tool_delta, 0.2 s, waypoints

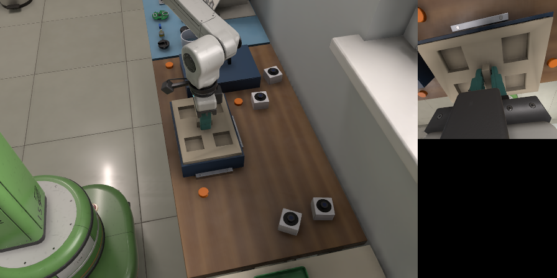R -28 756 658, 0 100 0, 19 0 -98, 18. Base. Camera 832, -2 78 62, 100 2 0

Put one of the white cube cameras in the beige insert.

R509495467500501500500 B500500500
